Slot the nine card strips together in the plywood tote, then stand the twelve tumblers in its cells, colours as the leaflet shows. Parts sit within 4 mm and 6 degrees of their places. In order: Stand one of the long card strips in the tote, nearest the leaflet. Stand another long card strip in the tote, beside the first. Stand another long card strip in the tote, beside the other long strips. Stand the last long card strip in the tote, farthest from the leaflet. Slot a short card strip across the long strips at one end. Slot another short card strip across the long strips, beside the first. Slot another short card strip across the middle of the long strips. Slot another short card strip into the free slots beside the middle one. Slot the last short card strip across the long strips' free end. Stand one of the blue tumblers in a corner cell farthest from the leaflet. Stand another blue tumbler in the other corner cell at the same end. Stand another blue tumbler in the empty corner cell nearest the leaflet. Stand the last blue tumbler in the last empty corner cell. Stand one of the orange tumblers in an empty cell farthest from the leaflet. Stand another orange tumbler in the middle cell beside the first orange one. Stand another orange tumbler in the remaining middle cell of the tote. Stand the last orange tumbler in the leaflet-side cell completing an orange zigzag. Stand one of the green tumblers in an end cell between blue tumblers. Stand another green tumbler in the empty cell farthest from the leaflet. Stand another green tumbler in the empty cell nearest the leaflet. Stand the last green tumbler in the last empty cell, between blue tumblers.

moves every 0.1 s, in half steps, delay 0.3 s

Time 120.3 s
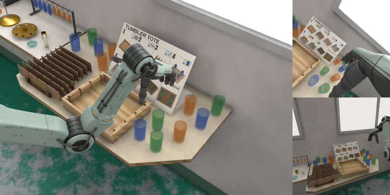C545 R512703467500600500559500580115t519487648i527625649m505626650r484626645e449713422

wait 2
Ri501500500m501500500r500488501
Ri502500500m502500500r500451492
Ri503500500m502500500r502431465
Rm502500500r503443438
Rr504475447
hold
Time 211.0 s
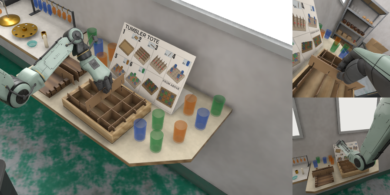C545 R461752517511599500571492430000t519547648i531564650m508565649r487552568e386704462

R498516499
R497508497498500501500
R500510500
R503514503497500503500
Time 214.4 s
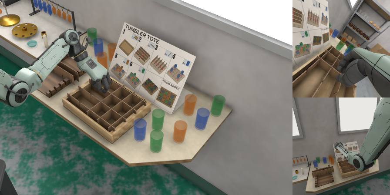C545 R453754525508600498584492446012t519540648i531572650m508572650r487548579e382705462

R453500547501466504500
R452500545501464502500
R455498546501464502500
R455500546501464502500
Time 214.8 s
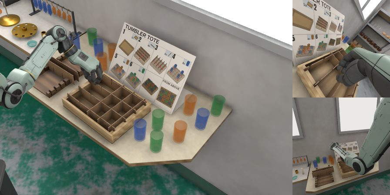C545 R445753534507600498594493468012t519540648i531572650m508572650r487548580e378706462

R454500544501466502500
R454500544501466502500
R453500547499464502500
R454500544499464504500
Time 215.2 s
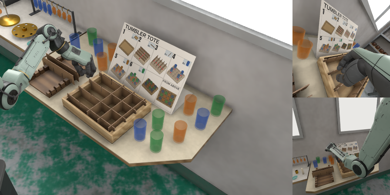C545 R434753545506600499600494495012t519540648i531572650m508572650r487548580e375707461

R455500546501466504500
R455500546501466502500
R452500545501464502500
R454500544501464504500
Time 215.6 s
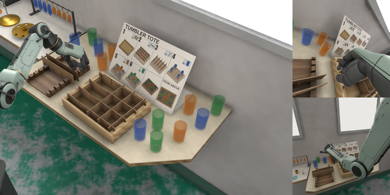C545 R424753555504600499597496523012t519540648i531572650m508572650r487548580e372707461

R455500546501466504500
R455504546501466502500
R455508546501466502500
R456516544501466504500
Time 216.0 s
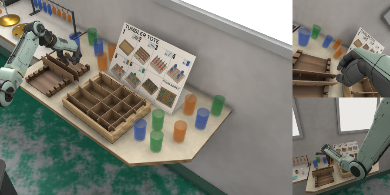C545 R413753565503600500588498548012t519540648i531572650m508572650r487548580e371706463

R459526541501468504500
R471532529501478502500
R485536515501488502500
R495528505
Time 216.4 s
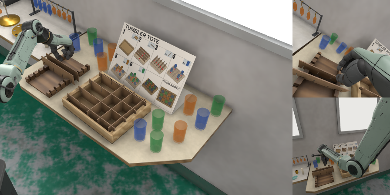C545 R402756577501600500569500572012t519540648i531572650m508572650r487548580e370704468

R500512500
R500502500
hold
hold
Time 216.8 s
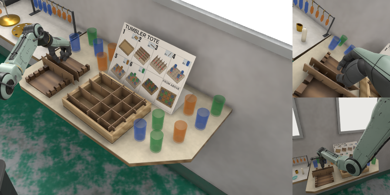C545 R399762580500600500563500577012t519540648i531572650m508572650r487548580e370704469

hold
R500512500500498500500
R501526502
R501528502
R500522500
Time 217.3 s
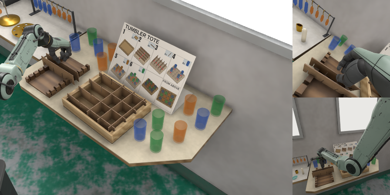C545 R399763580500600500563500577012t519540648i531572650m508572650r487548580e370704469

R500512500
hold
hold
hold
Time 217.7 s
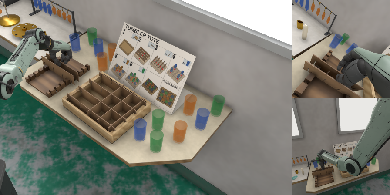C545 R399768580500600500563500578012t519540648i531572650m508572650r487548580e370704469

hold
Rt500502500i500498500m500497500
Rt500504500i500496500m500496500
Rm500496500
Rt500503500i500496500m500496500
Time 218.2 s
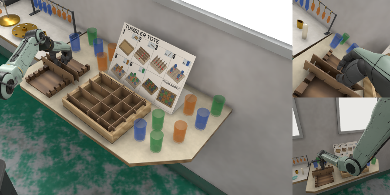C545 R399769580500600500563500578011t519541648i531571650m508571650r487548580e370704469

Rt500503500i500496500m500496500
Rt500503500i500496500m500495500
Rt500499500i500496500m501500500
Rt500502499i499500500m500499499
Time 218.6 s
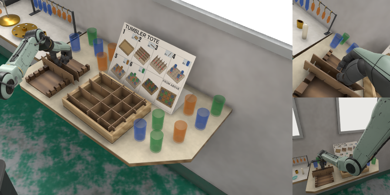C545 R399769580500600500563500578002t519545648i531566650m508566650r487548580e370704469

Rt501508498i499499499m500497498r500500497
Rt502513496i499497498m499495497r500500496
R500492500i499495498
R500480500m499494497r500500497
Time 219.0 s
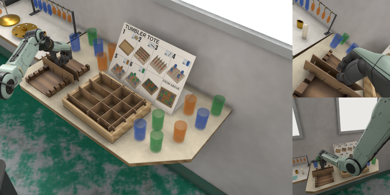C545 R399769580500600500563500578000t519546648i530565650m508565650r487548579e370704469

R500460500t501510497r500500497
R499438498r500500497
R499424498m500494498r500501497
R500418500r500501497
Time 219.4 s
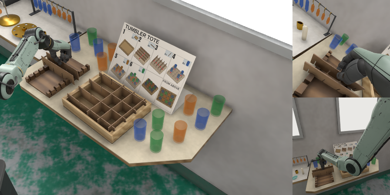C545 R399764581500600500563500578000t519547648i530565650m508565649r487548574e370704469

R501424502
R500438500r500501497
R500458500
hold
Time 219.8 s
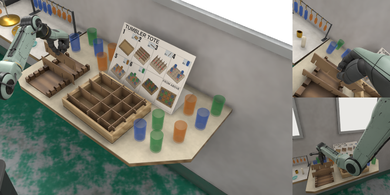C545 R399747580500600501563499578000t519547648i530565650m508564650r487549570e370703470

R500498500r500502499
hold
hold
R511500489500490500500
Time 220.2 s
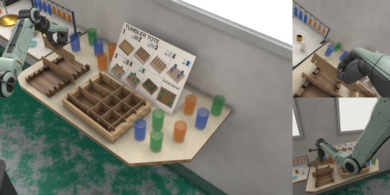C545 R399741580500600500563500578000t519547648i530565650m508564650r487551568e371703471

R524500475499478498500
R534500466502470499500
R537498463502466499500
R539500460502466499500
R539502460502466499500
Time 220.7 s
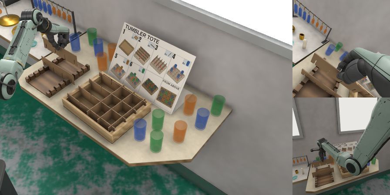C545 R402741577501600500553500585000t519547648i530565650m508564650r487552567e373705466

R539500460500466500500
R539500460500466500500
R539500462502466499500
R539500460502466499500t500510496
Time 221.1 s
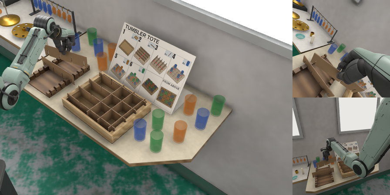C545 R411741568501600502529498596000t519547648i530565650m508564650r487552567e377707458

R539500460499466498500
R539500460499466498500
R539500460500466500500
R539500462500466500500
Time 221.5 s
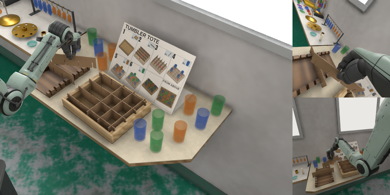C545 R419741559501600503502497600000t519547648i530565650m508564650r487552567e382708455

R539500462500466500500
R539500460500466500500
R539500460500466500500
R539500462499466498500
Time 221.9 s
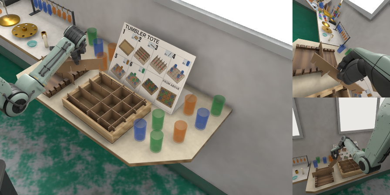C545 R428741550501600505476496597000t519547648i530565650m508564650r487552567e388706455

R539500460499466498500
R539500460500466500500
R539502462500466500500
R539506462500466500500
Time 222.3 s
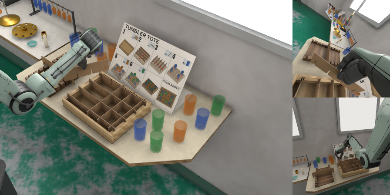C545 R436741541501600506451495587000t519547648i530565650m508564650r487552567e396704456

R535512463499470498500
R529518469499474498500
R519528480498482499500
R509530493498492501500
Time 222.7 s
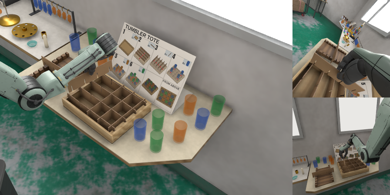C545 R445742532499600507430494571000t519547648i530565650m508564650r487552567e405699457

R501520498
R500504500499500498500
hold
hold
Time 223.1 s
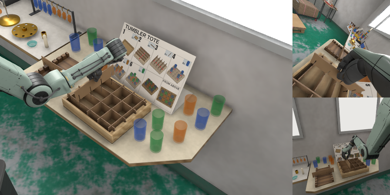C545 R448748529499600507422495562000t519547648i530565650m508564650r487552567e408698458

hold
R500502500
hold
hold
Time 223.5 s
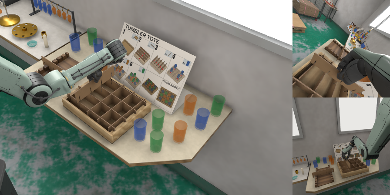C545 R448748529500600507422495562000t519547648i530565650m508564650r487552567e408698458

R499508498503500503500
R499518498505500505500
R501524498503500503500
R499526498501500502500t499510497
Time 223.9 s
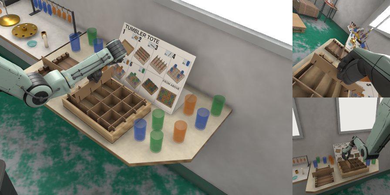C545 R448749529499600507422494562000t519547648i530565650m508564650r487552567e408698458

R500524500
R498522501
R498516499
R497510497
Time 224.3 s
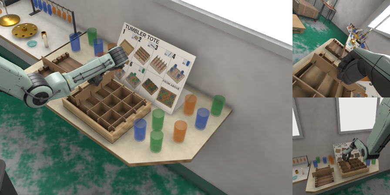C545 R448755528497600509422492562000t519547648i530565650m508564650r487552567e408698457

R500508500499500502500
R502514501497500503500
R503522503497500503500
R504526505497500503500
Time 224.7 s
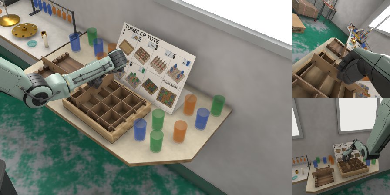C545 R448758528496600508422492562000t519547648i530565650m508564650r487552567e408698458

R501528504
R500528500
R500524500
R500520500
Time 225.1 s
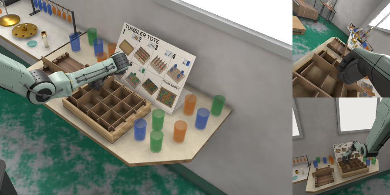C545 R448763529494600506422491562000t519547648i530565650m508564650r487552567e411695460

R500512500
hold
hold
hold
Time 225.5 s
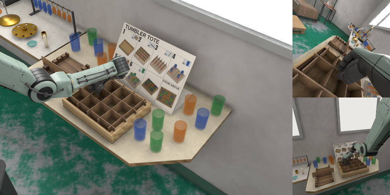C545 R449768529494600506422491563000t519547648i530565650m508564650r487552567e412695460

hold
Rt500505498i500498499m500497498
Rt501500500i500499500m500499500
Rt500499500i500501500m500501500
hold
Rt500499500i500501500m500501500
Rt500499500i500502500m500502500
Rt500496500i500504500m500504500
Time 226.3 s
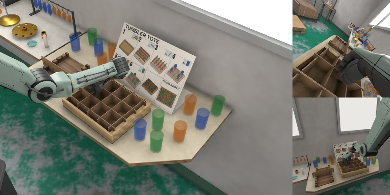C545 R449768529494600506422491563001t519545648i530566650m508565650r487552567e412695460

Ri500504500m500504500r500500501
Rt500498500i500503500m500504500r500498505
Ri500502500m500503500r500499506
R498482501498502501500t501499500r500499506
